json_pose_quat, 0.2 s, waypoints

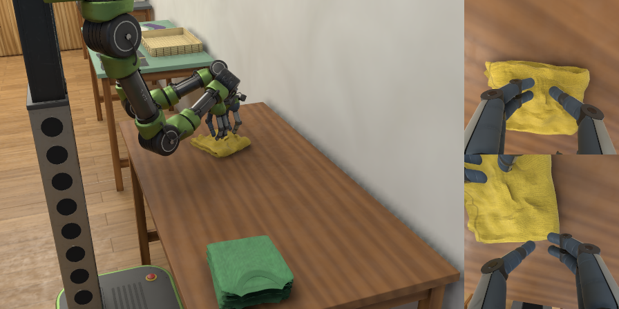R 451 87 87, 0 0 -100, 35 -94 0, 19, tips 0 -19 145, 12 17 147, -12 17 147. L 540 187 57, 0 0 -100, 35 -94 0, 23, tips 0 20 145, 12 -20 146, -12 -20 147. Base. Camera -49 -1675 876, 27 86 -43, 95 -31 -3
{"right": {"position": [0.451, 0.087, 0.087], "rotation": [0.000, -0.984, -0.180, 0.000], "gripper": 0.019, "thumb": [0.000, -0.019, 0.145], "index": [0.012, 0.017, 0.147], "middle": [-0.012, 0.017, 0.147]}, "left": {"position": [0.540, 0.187, 0.057], "rotation": [0.001, 0.984, 0.178, 0.001], "gripper": 0.023, "thumb": [0.000, 0.020, 0.145], "index": [0.012, -0.020, 0.146], "middle": [-0.012, -0.020, 0.147]}, "base": [0.000, 0.000, 0.000]}

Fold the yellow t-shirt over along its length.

{"right": {"thumb": [0.000, -0.018, 0.146]}, "left": {"position": [0.556, 0.175, 0.054], "rotation": [0.001, 0.984, 0.178, 0.000], "middle": [-0.012, -0.019, 0.147]}}
